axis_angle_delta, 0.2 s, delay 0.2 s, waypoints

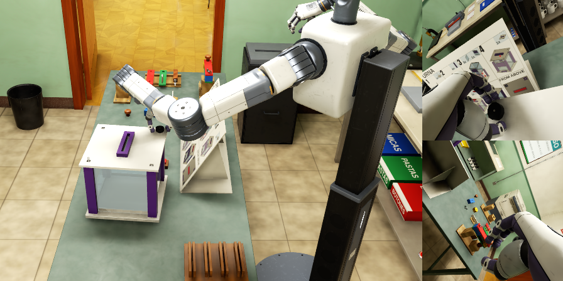R 429 -381 423, 42 -10 -90, 52 84 15, 22, tips 15 28 124, 24 65 125, 6 66 125, -10 41 66, -21 39 59. L 472 373 239, 0 0 -100, 50 86 0, 39, tips 16 -20 124, 24 -74 125, 6 -74 125, -10 -40 66, -21 -40 59. Base. Camera -586 1365 1134, 54 -64 -54, -75 -66 5

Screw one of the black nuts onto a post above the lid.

right position: -0.1 0.1 0.0; rotation: 0.71 -0.15 0.69 0.7; gripper: 2.3; thumb: 0.0 -0.1 0.0; index: 0.0 0.0 0.0; middle: 0.0 0.1 0.0; ring: 0.0 0.0 0.0; little: 0.0 0.0 0.0
left position: -0.1 0.1 0.0; rotation: 0.00 0.00 1.00 41.3; gripper: 3.9; thumb: 0.0 0.0 0.0; index: 0.0 -0.1 0.0; middle: 0.0 -0.1 0.0; ring: 0.0 0.0 0.0; little: 0.0 0.1 0.1
